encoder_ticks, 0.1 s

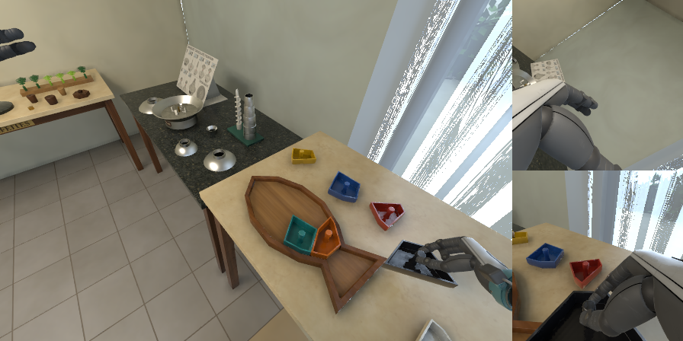R joints -12 48 2 122 37 -47 65, 435 -308 120, 27 55 -79, 90 -44 0, 5, tips 15 32 125, 16 59 126, 6 45 62. L joints -1 43 62 131 94 -61 88, 365 400 529, 54 -83 17, -84 -53 9, 96, tips 15 12 123, 21 -106 124, 4 -106 125. Torso joints 388. Base. Camera 124 17 610, 71 15 -69, 20 -98 0
1909,2596,2073,3441,2468,1510,2790,5,15,32,125,16,59,126,6,45,62,2034,2541,2749,3536,3115,1349,3051,96,15,12,123,21,-106,124,4,-106,125,388,0,0,2048

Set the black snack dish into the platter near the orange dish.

1957,2651,2005,3415,2575,1556,2703,0,17,47,120,18,44,120,6,45,62,2034,2541,2750,3536,3116,1349,3051,96,15,12,123,21,-106,124,4,-106,125,388,0,0,2048
